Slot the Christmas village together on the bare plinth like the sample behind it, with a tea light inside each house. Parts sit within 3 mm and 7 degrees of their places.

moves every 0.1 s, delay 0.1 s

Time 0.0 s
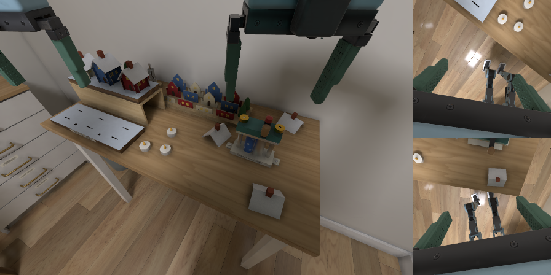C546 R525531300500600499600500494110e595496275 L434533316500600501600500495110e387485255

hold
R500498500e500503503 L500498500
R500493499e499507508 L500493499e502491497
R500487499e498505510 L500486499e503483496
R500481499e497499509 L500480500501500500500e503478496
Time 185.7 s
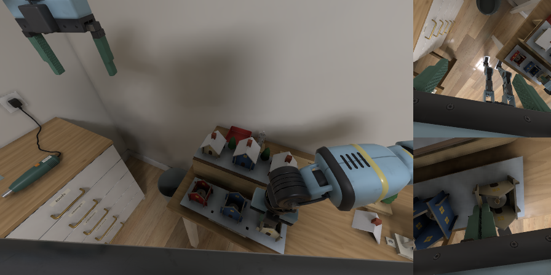C546 R547638292501600500590499457002e615549287 L435539338500600501600500495110e397486271

R500506500
R500506500
R500505500
R500505500
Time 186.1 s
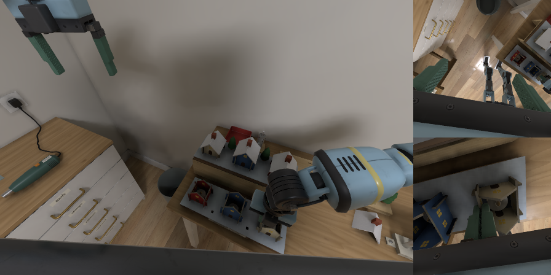C546 R547641292501600500590499457002e615551287 L435539338500600501600500495110e397486271

R500506500
hold
R500503500
R500503500500500500500
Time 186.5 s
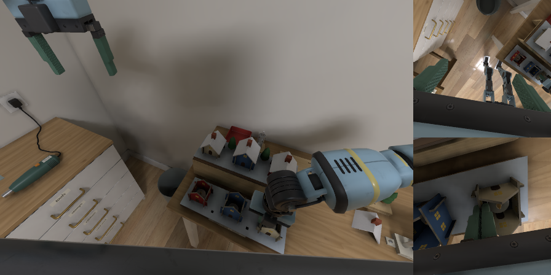C546 R547642293500600500590499457002e614552287 L435539338500600501600500495110e397486271

hold
hold
R500501500
R500499500500500500512
hold
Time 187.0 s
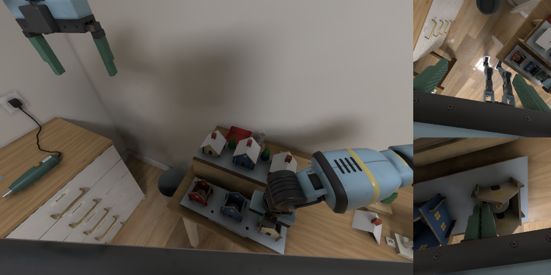C546 R547642292501600499590499457002e614552287 L435539338500600501600500495110e397486271

hold
hold
R500499500
R500493500
R500483500
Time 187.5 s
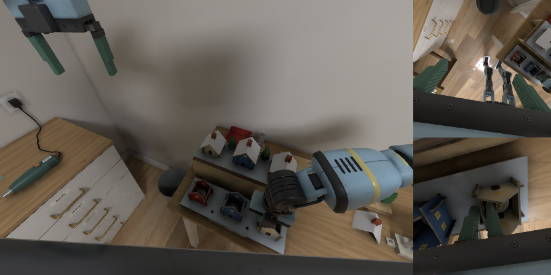C546 R547642292501600499590499457014e615551287 L435539338500600501600500495110e397486271

R504470499500502500500
R509459499500504500532e515473488
R522460498500505500500e525473477
R537469497500506500500e535480464
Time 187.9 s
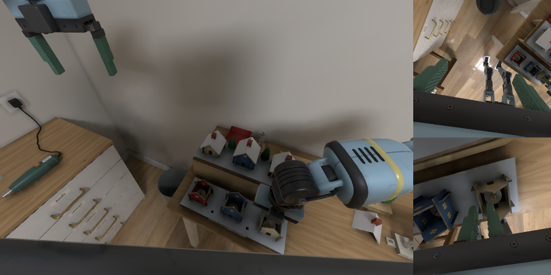C546 R549630292500600500589500455023e619544284 L435539338500600501600500495110e397486271

R549483495500507500500e541492452
R554493495500506500500e538500446
R555498496500506499500e535502443
R556500496500506499500e528506442
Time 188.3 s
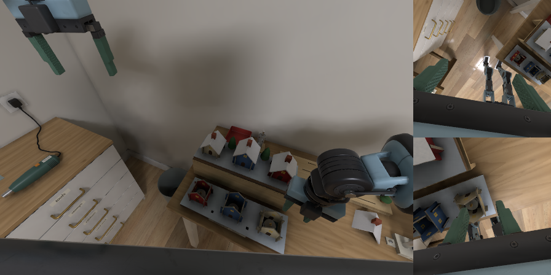C546 R567620291500600500585500447046e635539265 L435539338500600501600500495110e396486271

R556500498500507499500e523508442
R555501500500507500500
R555501503500506500500
R555500506500506499500
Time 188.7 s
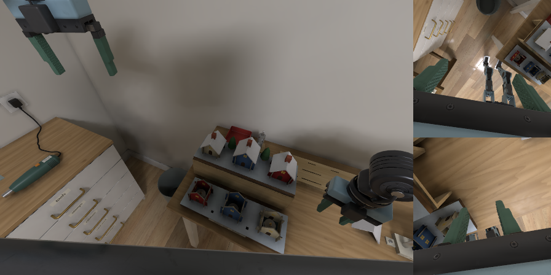C546 R591621289499600500579501439046e645543240 L435539338500600501600500495110e397486271

R555499508500506499500
R555500510500507499500
R553500513500507499500
R552500515500506499500
